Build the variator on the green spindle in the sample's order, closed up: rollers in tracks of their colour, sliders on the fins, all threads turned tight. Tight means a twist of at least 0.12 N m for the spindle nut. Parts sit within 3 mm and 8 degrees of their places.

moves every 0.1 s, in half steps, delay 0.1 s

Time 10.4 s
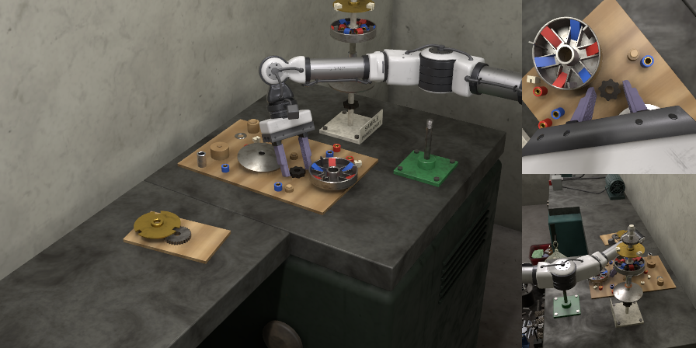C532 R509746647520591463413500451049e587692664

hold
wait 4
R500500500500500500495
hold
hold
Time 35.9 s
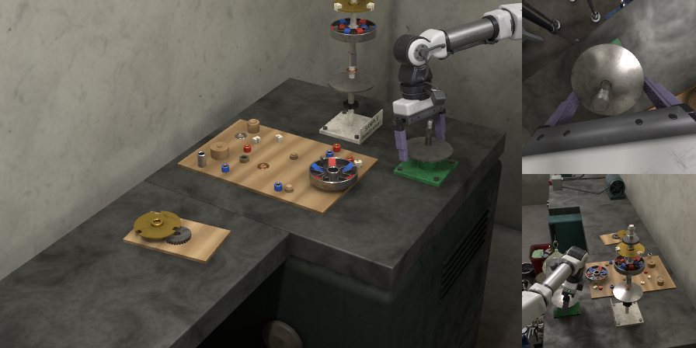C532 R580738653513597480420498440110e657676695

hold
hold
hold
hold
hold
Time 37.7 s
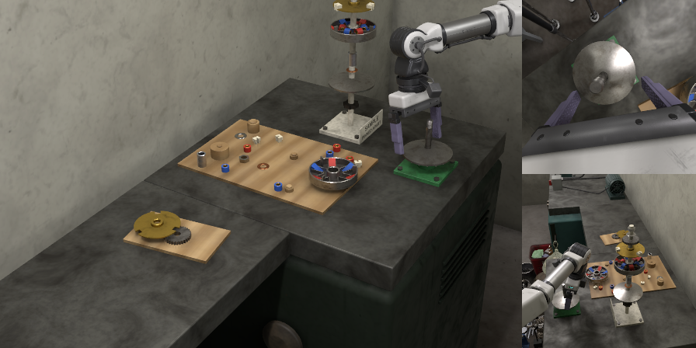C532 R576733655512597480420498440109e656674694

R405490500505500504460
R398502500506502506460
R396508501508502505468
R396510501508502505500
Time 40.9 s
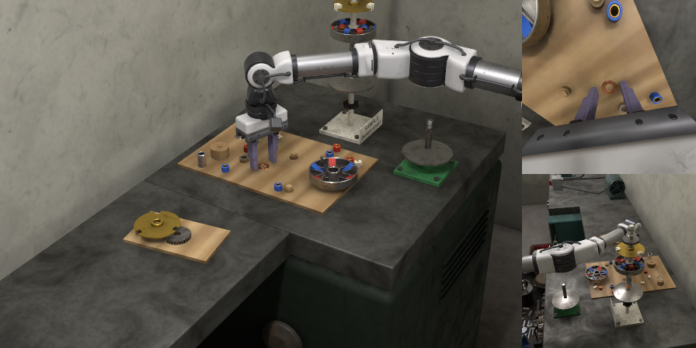C532 R490745656500600500417500444041e580683655

R500512500
R500512500
R500500500
hold
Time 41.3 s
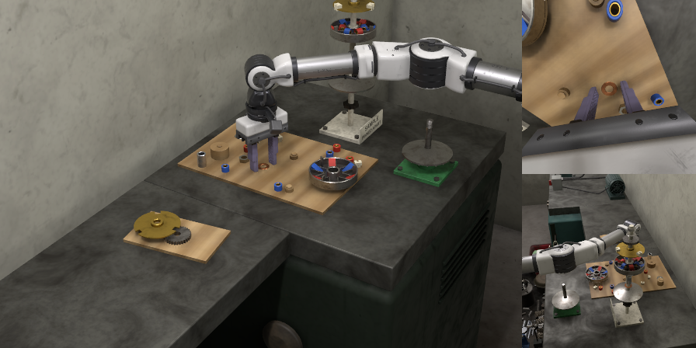C532 R490747656500600500417500444041e580684655

hold
hold
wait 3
R500502500498500501474
hold
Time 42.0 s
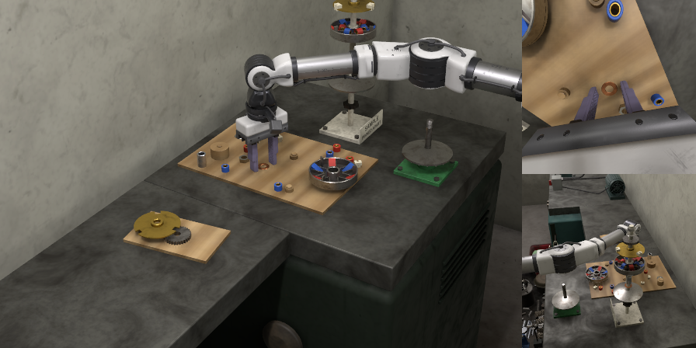C532 R490747656500600500417500444041e580684655

hold
hold
hold
hold
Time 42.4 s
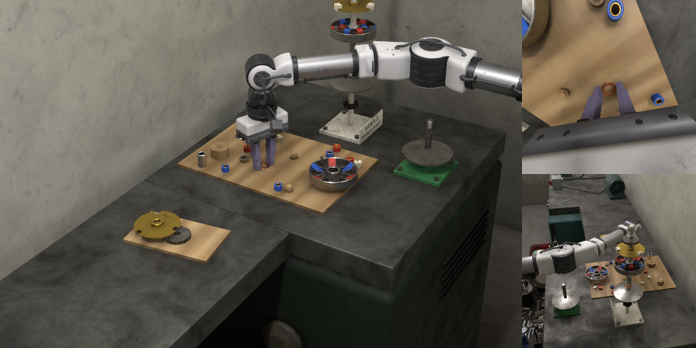C532 R490747656500600499417499444026e580684655

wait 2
R514480501
R535458500
R564450499501500502500
R591456497
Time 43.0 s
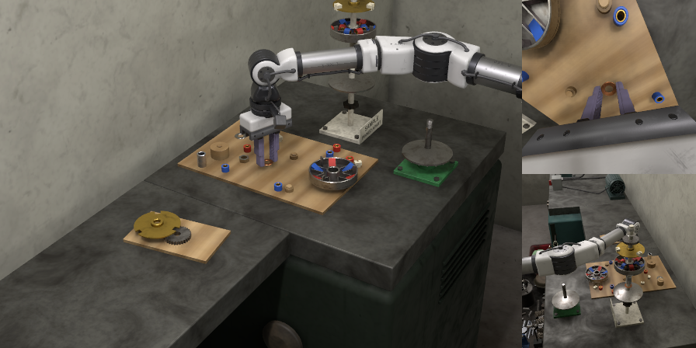C532 R493743656499600500417499444026e584681660

R606462498
R607464497
R607466497
R607466497501500497500
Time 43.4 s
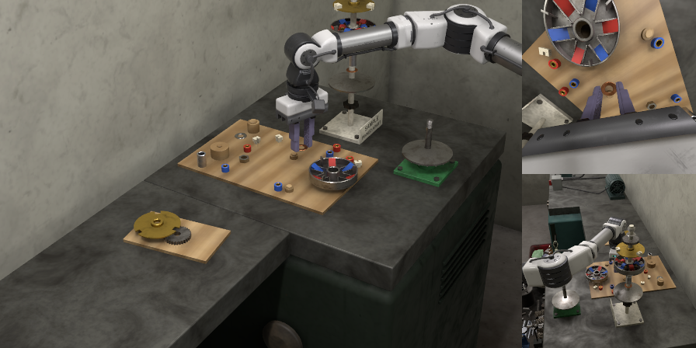C532 R514734655498600500417499444026e603673677

R607464497
R607464497
R606466498
R606466498
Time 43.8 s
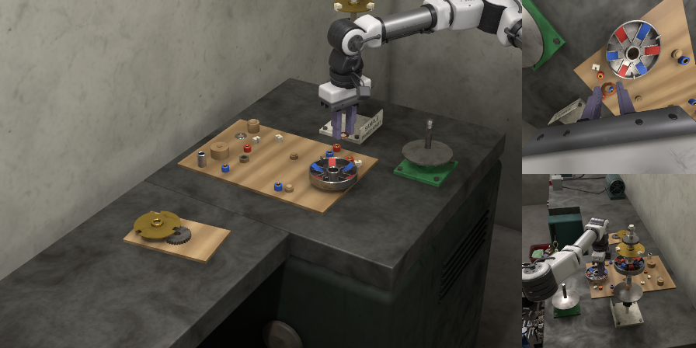C532 R538726655499600501417499444026e623666687

R607466497
R606466495
R598468498
R587472498
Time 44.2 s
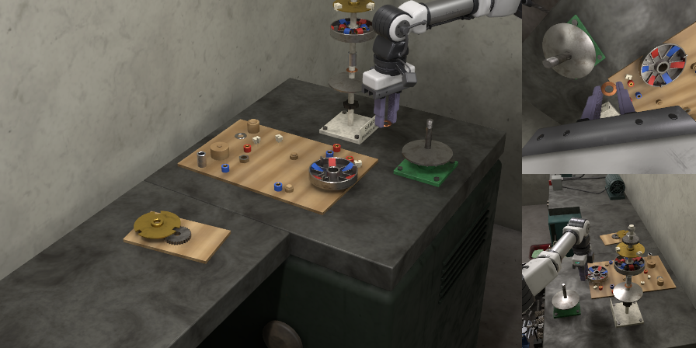C532 R558720654499600500417499444026e644661691

R563478497
R539486500501500497500
R519494500
hold
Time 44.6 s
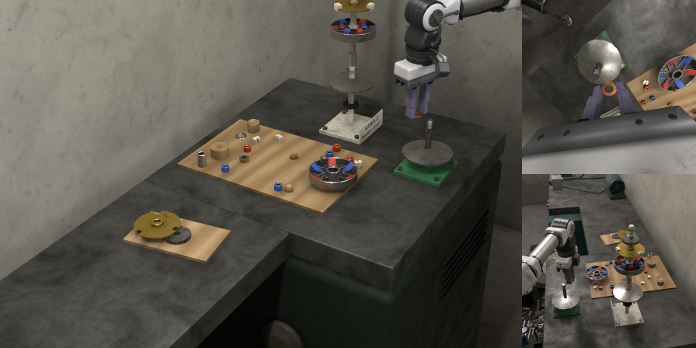C532 R575714653499600500417500444026e658659691

hold
hold
R502500499
R505500497
R510500497
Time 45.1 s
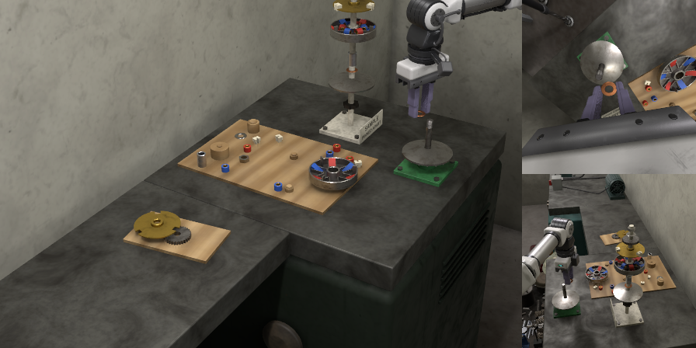C532 R576714653500600500417500444026e658659691

R511500496
R511502496
R510502494
R509502495
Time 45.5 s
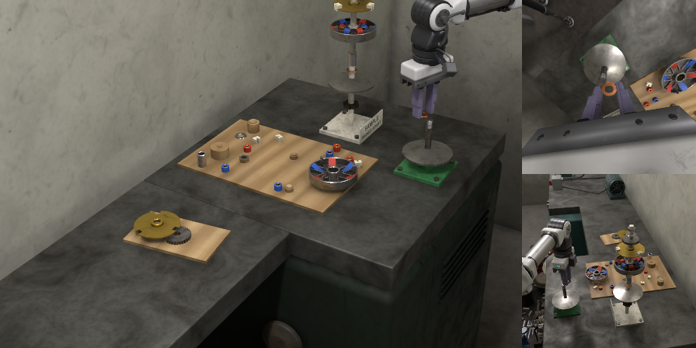C532 R578714652500600500417500444026e660659691

R509502495
R510504497
R511504496
R510504497
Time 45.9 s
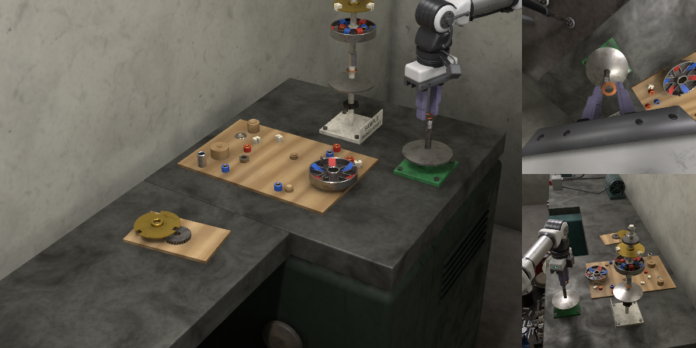C532 R580714651500600500417500444026e662659691

R503504498
R500506500
R500506500
R500506500
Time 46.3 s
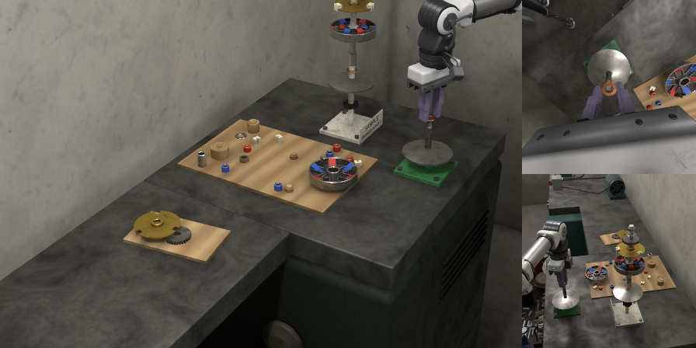C532 R581716651500600500417500444026e663660691

R500506500
R500506500
R500506500
R500508500
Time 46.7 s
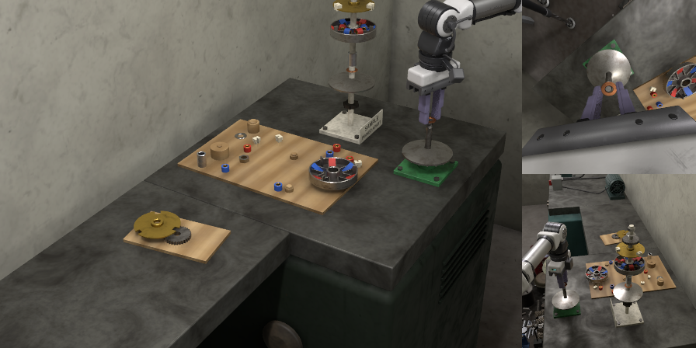C532 R581717651500600500417500444026e662660691

R500512500
R498514501
R497512499
R497510499
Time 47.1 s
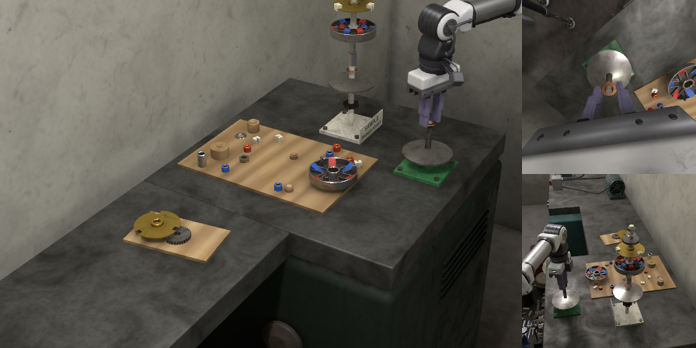C532 R582719651500600500417500444026e662661691

R498512501
R498512501
R498512501
R497512499
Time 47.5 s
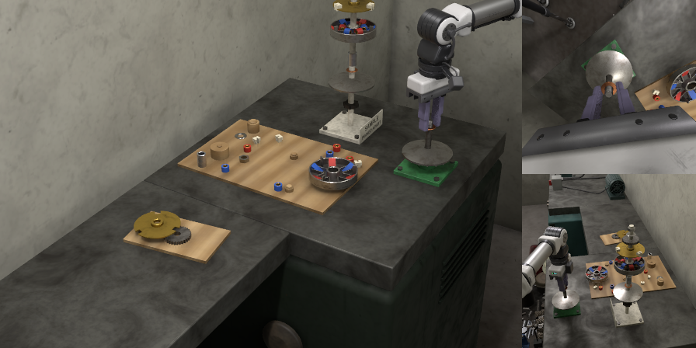C532 R582721651500600500417500444026e662662692

R497512499
R497512499
R498512501
R498512501
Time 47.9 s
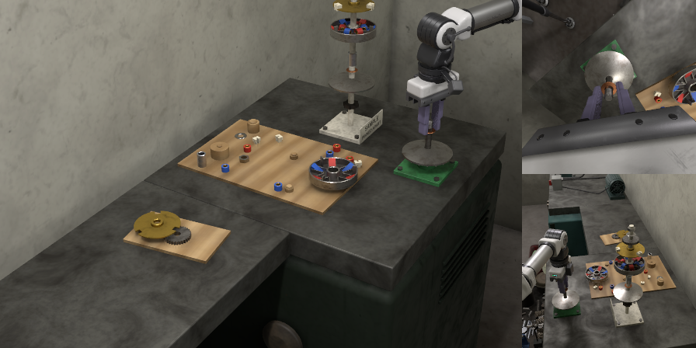C532 R582723651500600500417500444026e662663692

R497512499
R497512499
R497514499
R498514501
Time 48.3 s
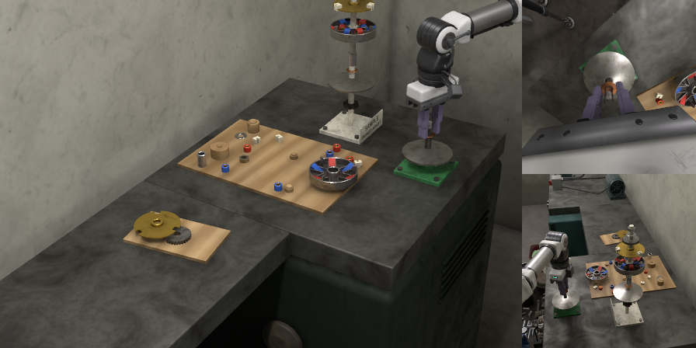C532 R582726651500600500417501444026e662664692

R498512501
R497510499
R497512499e500498500
R498512501
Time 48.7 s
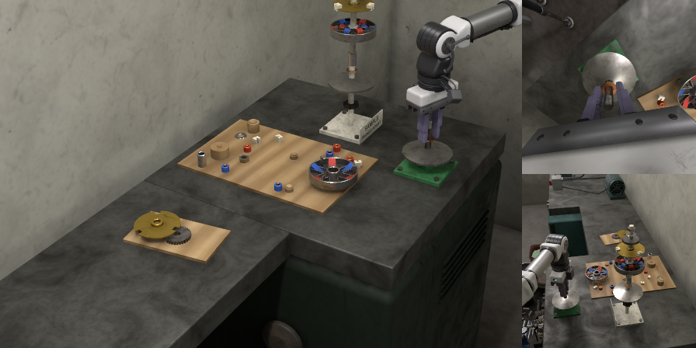C532 R582729651500600500417500444026e662665693

R498512501
R498512501
R497512499
R497510499
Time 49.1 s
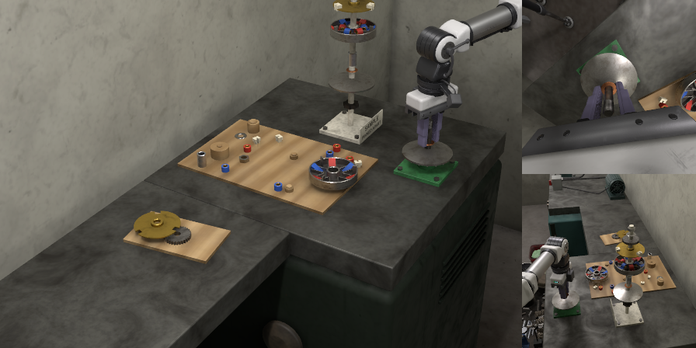C532 R582731651500600500417500444026e662666693

R498508501
R498506501
R498506501
R498506501
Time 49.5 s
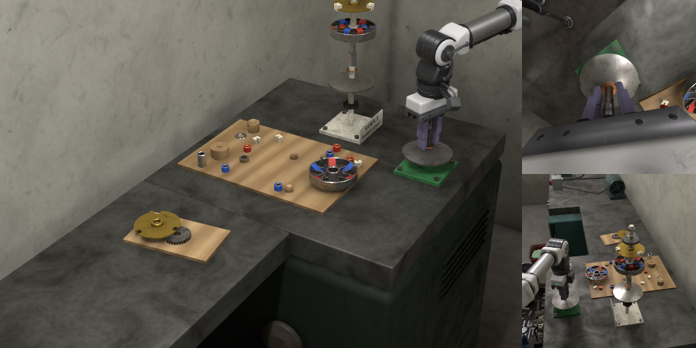C532 R582733651500600500417500444026e661666693

R497506499
R498506501
hold
hold
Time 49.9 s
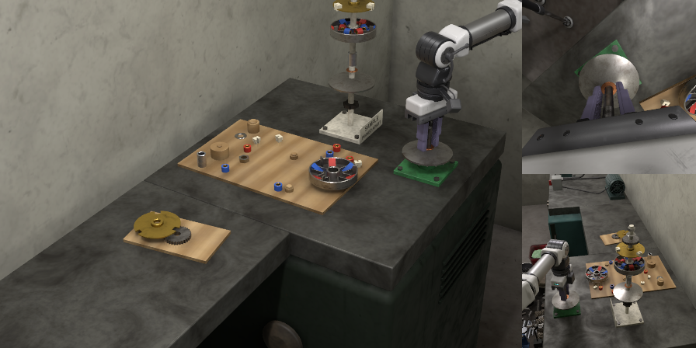C532 R582734651500600500417500444026e661667693

R500500500
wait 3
R500500500500500500510
hold
hold
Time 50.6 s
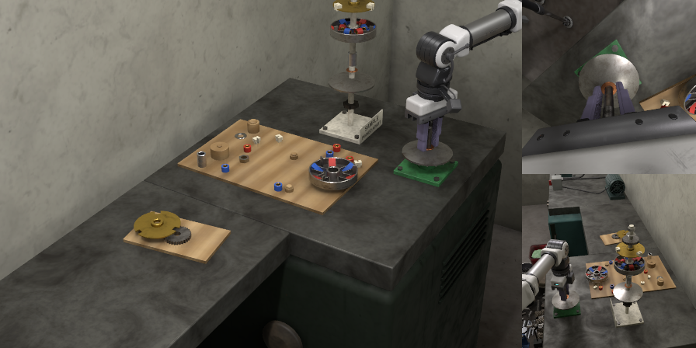C532 R582734651500600500417500444026e661667693

hold
hold
hold
R500496500
R498474501
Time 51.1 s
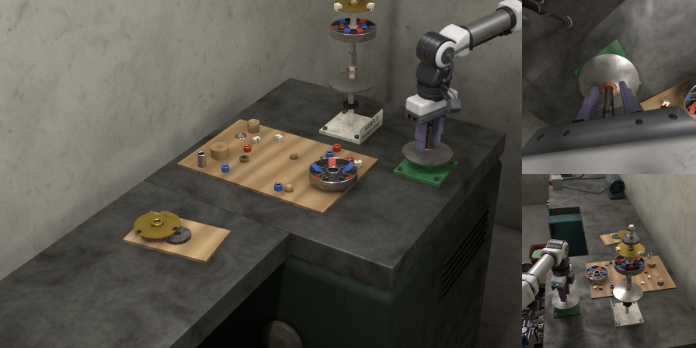C532 R582734651500600500417500444036e661667693

R498446501
R497420499
R488408500500500500497
R454428501502498503500
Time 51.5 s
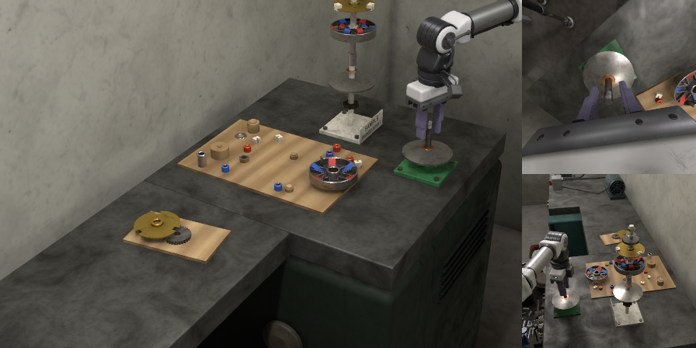C532 R581723651500600500417500444036e662662692

R419460501506496506500
R397492503509496507500
R388512503510496508500
R388520503511494510500
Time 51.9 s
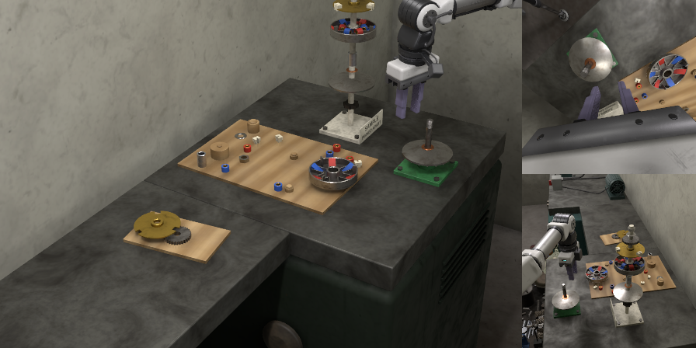C532 R569713651497600503418500442033e649657690

R389522505509494511500
R389522505509494511500
R386524504511496510500
R385524503510496508500
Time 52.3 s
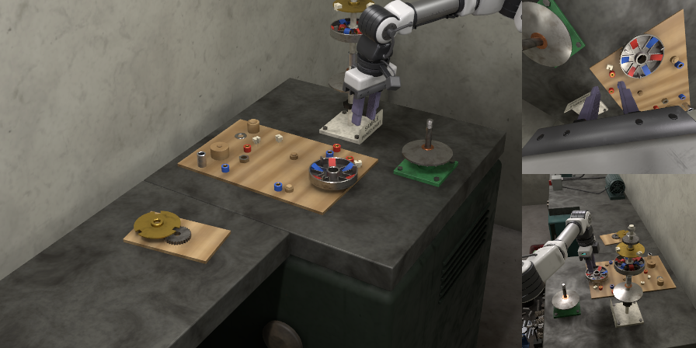C532 R542717653490599510421498438033e629659687

R388524503510494508500
R389524505511494510500
R389524505511494510500
R388524503511496510500
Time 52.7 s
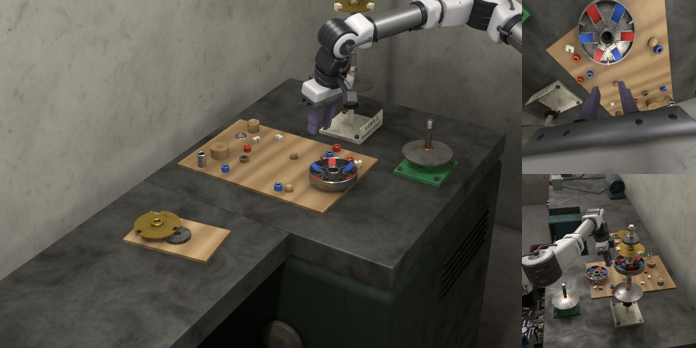C532 R518722653484597517424499435033e610662679

R386524504511496510500
R386522504510494508500
R391524504510494508500
R398522504510496508500
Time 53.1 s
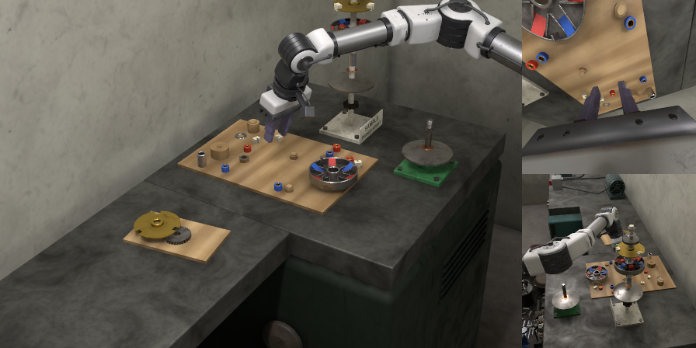C532 R494727654478595523426499433033e593668667

R410520505510496508500
R435514504
R460510503505498504500
R480504502
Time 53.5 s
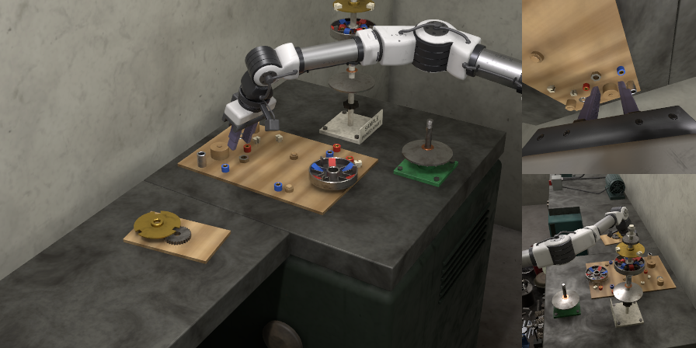C532 R475731655473592528428500431033e580674653

hold
hold
hold
B505500500
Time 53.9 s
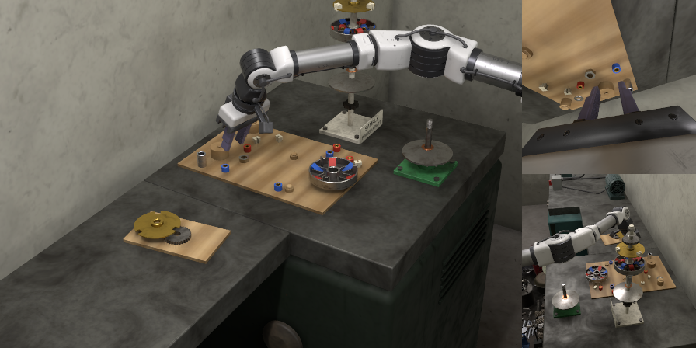C532 R472731655472592529428500430033e579675651

B518500500
B534501500
B543501501
B541501501
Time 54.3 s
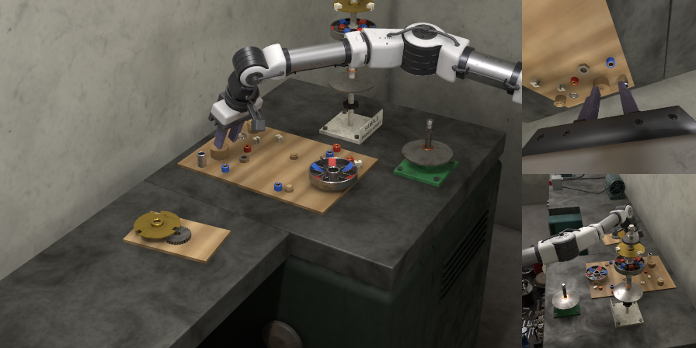C532 R466730657471591529428500430033e572675653

B530501501
B513500500
hold
hold
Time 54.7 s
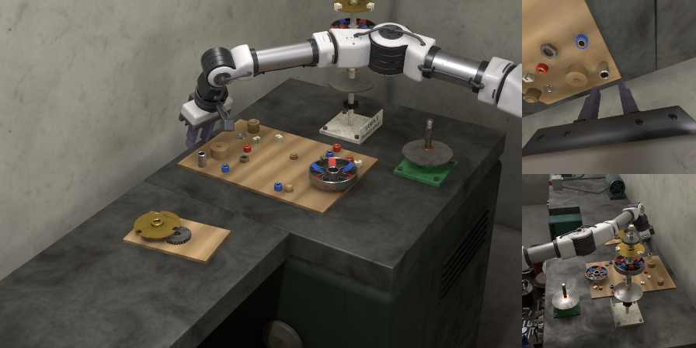C532 R452732660472592529428500430033e558675656

hold
hold
hold
hold
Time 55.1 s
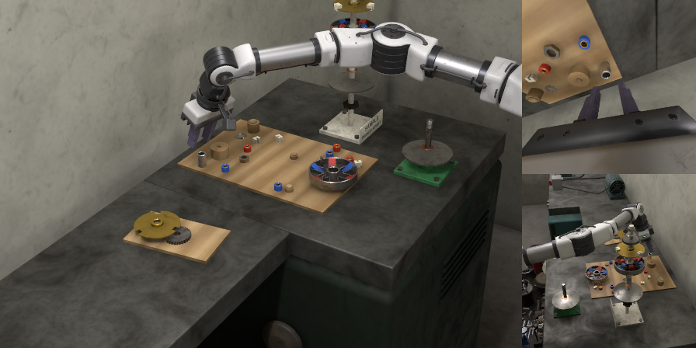C532 R453731660472591529428500430033e559675656

R503506498500512500495
R505512497500524500500
R505514497500530500500
R506512499500528500500
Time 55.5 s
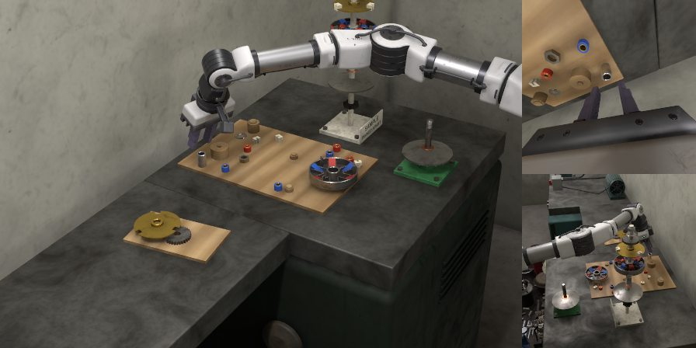C532 R454732660474592530424500435033e558675654

R504510500500522500500
R503506498500514500500
hold
R500500500
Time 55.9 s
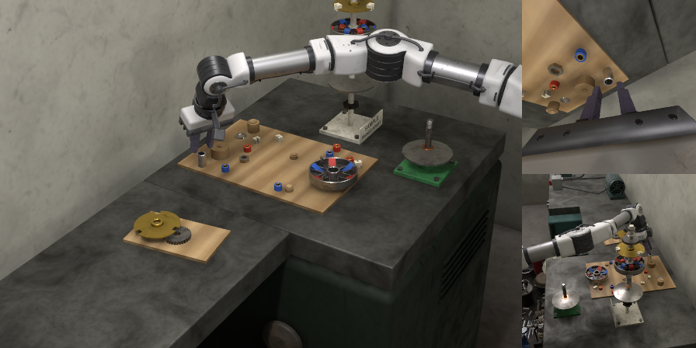C532 R455735659480592535413500451028e556677651

hold
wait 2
R500504500
R500510500
R500512500
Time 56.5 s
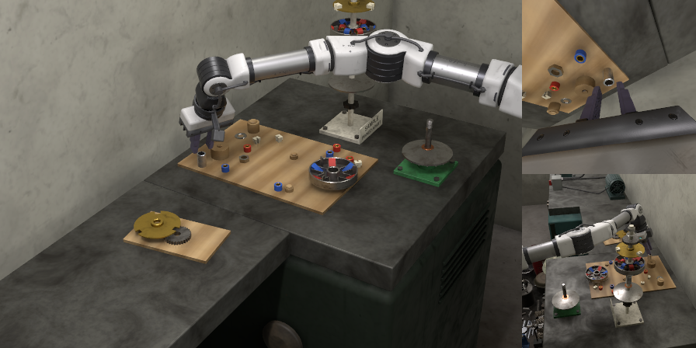C532 R455735659480592535413500451028e556677651

R500512500
R500512500
R500512500
R499512498502500499500
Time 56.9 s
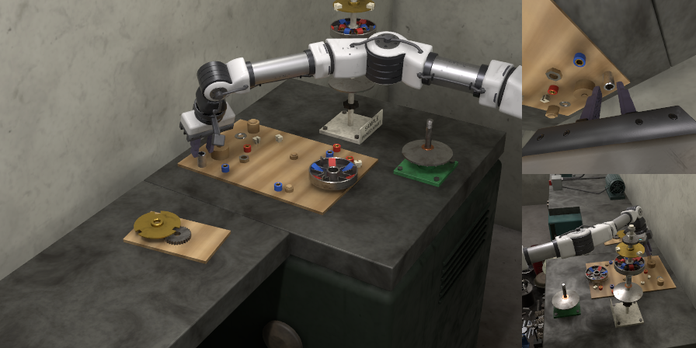C532 R455738659480592535413500451028e556678651

R499512498
R502512499
R501510502
R500510500
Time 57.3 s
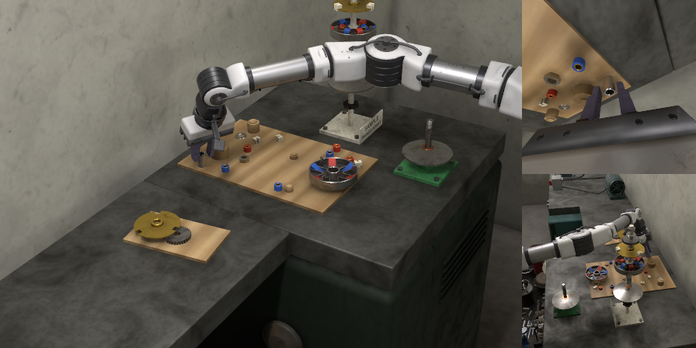C532 R455741659480591536413500451028e556679650

R499512498
R499512498
R500510500
R500510500
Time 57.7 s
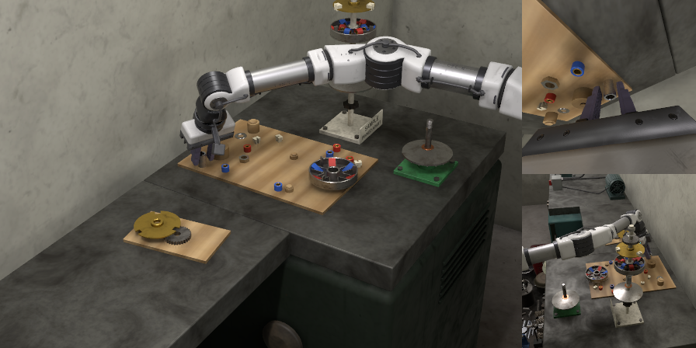C532 R455743659480591536413500451028e555681650

R500512500
R500512500
R500512500
R500512500
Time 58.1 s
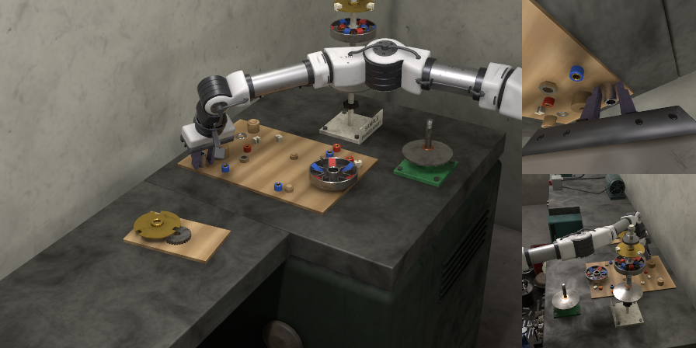C532 R455745659480591536413500451028e555682650

R500500500
hold
hold
hold
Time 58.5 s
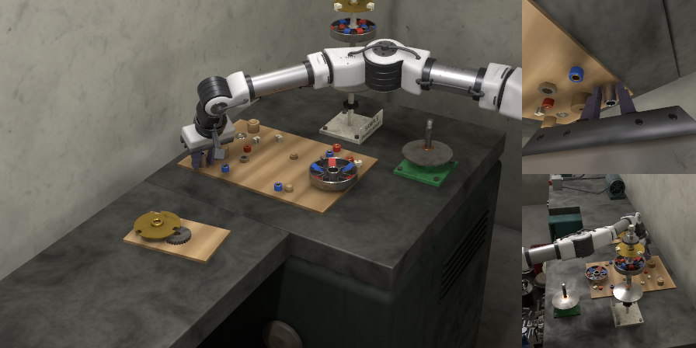C532 R455746659480591536413500451028e555682650

hold
hold
hold
R500500500500500500495
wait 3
R501500502500500500495
hold
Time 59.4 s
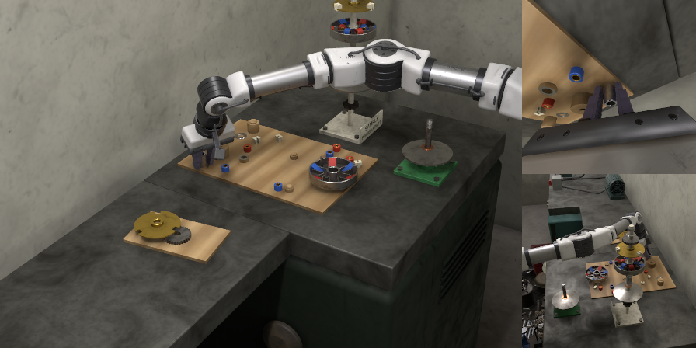C532 R455746659480591536413500451023e555682650

R500500500500500500495
hold
hold
hold
R503476501
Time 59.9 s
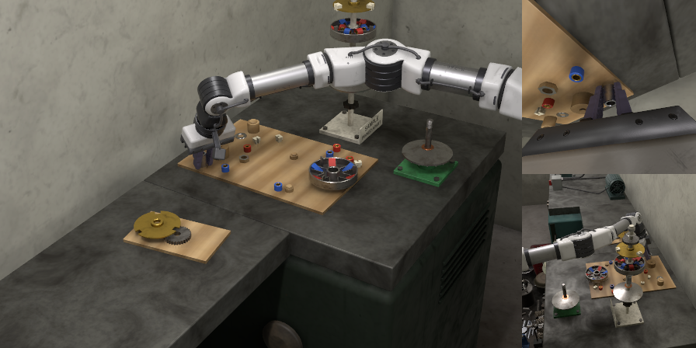C532 R455746659480591536413500451020e555682650

R512452500500502500500
R539440500500504500500
R569444499500506500500
R592456499500506500500
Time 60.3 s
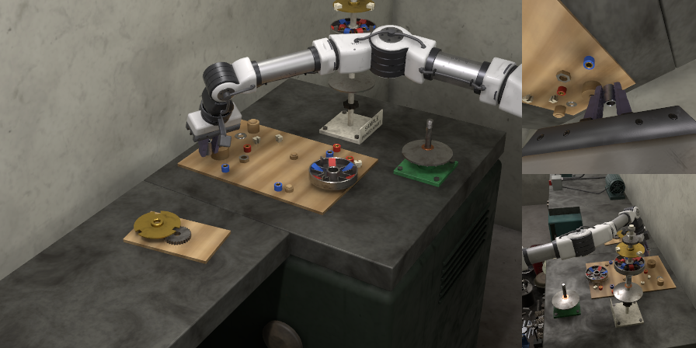C532 R458737659480591536412500452020e558676655

R603468497500508500500
R607474497499508498500
R607474497499508498500
R606474498499508498500
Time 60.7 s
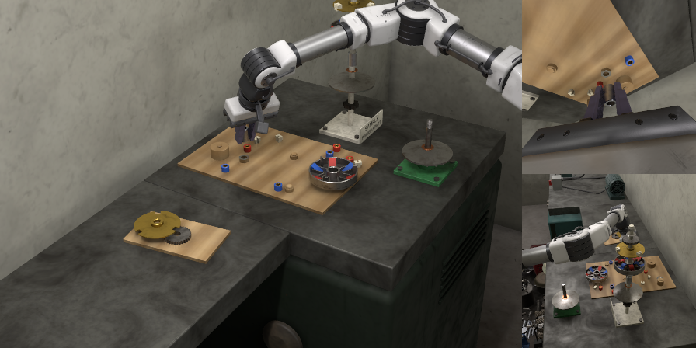C532 R482729658482591537410500457020e573665671

R607474497499510498500
R607476497499510498500e571484546
R607476497499508498500e572502548
R607476500500508500500e574492540
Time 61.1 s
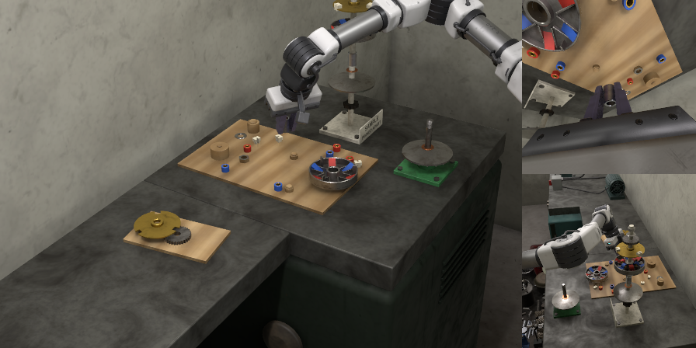C532 R505723657484591538407499462020e589658681

R606474498500508500500e576480530
R607472497499508498500e577476524
R607474497499508498500
R606474498499510498500
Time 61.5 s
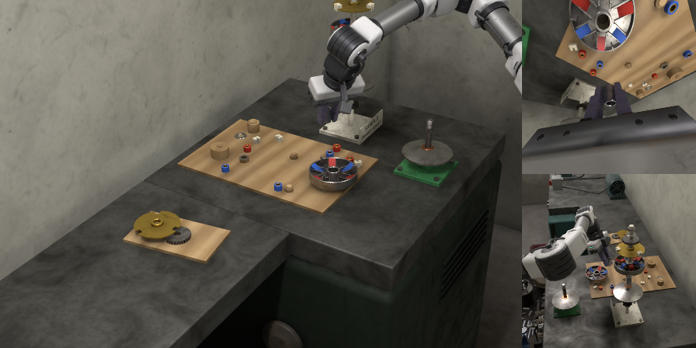C532 R528717657486591538405499467020e606655689

R605476496501510497500
R598478498502508499500
R585480499500506500500
R562484498
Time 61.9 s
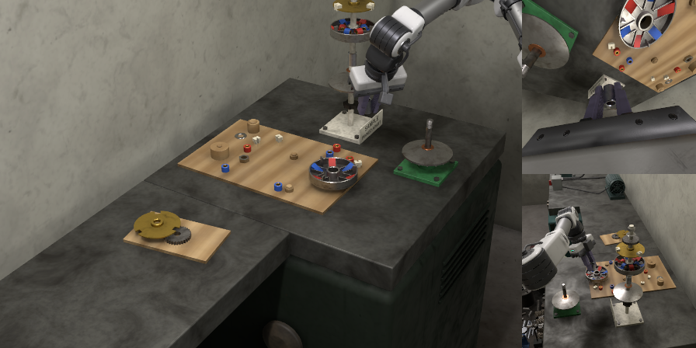C532 R550712656488591540404499473020e623650691

R539490500499504498500
R519496500
hold
R502500499
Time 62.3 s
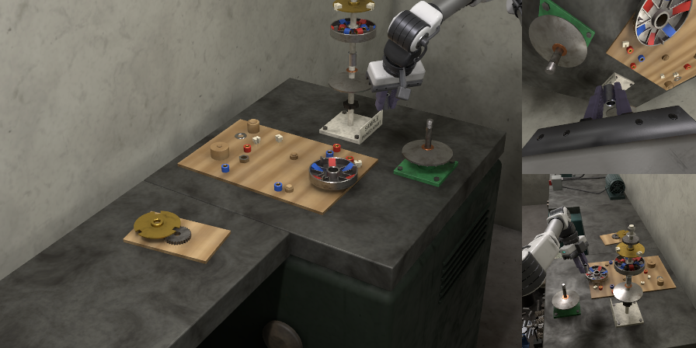C532 R557710656490591540403500475020e632649692

hold
B499500500
B490497500
B476493500
B463490500
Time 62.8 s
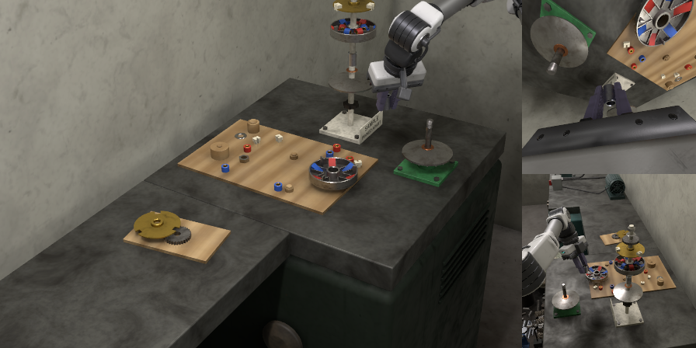C532 R558710656490591540403500475020e633649692

B459489500
B465491501
B479494501
hold
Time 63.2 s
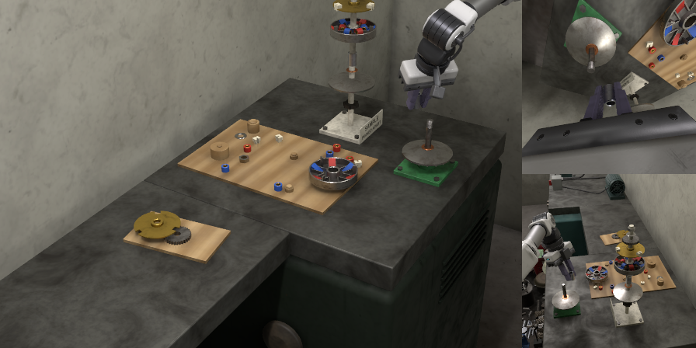C532 R576710656489591540403499475020e650649691

hold
hold
hold
hold
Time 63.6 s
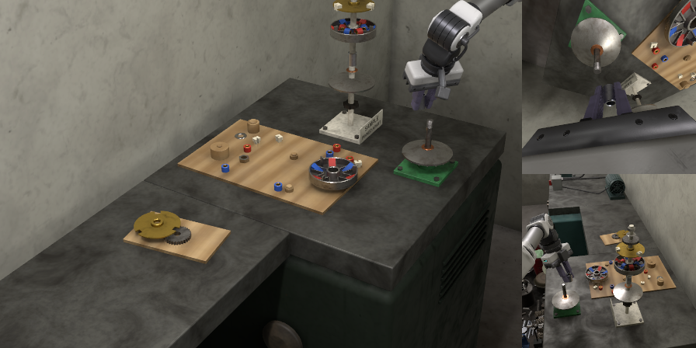C532 R577710656490591539403500475020e651649692

hold
hold
R500498500
R502498499
